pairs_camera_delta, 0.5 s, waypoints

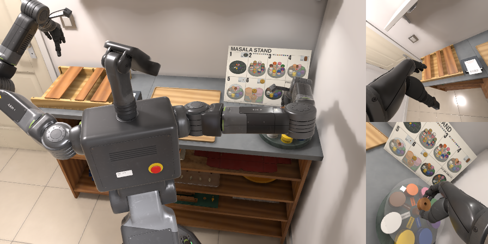R 475 -60 1427, 4 77 64, 16 -64 75, 32, tips 15 23 124, 24 70 125, 6 69 125, -10 43 56, -22 42 51. L -509 -313 1280, 5 75 66, 18 65 -74, 96, tips 15 12 123, 21 -106 124, 4 -106 125, -13 -107 122, -28 -104 102. Base. Camera 1053, -5 -75 -66

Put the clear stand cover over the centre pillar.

R: position x=+16 y=+10 z=-3 rotation rx=-0.2 ry=+0.6 rz=-0.2 grip=-14 thumb thumb_x=+1 thumb_y=+8 thumb_z=-1 index index_x=-1 index_y=-3 index_z=-1 middle middle_x=+0 middle_y=-2 middle_z=-1 ring ring_x=+0 ring_y=-1 ring_z=+3 little little_x=+1 little_y=-1 little_z=+2 | L: position x=+0 y=+0 z=+1 rotation rx=-0.1 ry=+0.0 rz=+0.0 | base forward=+1 left=+0 turn_left=+0.0
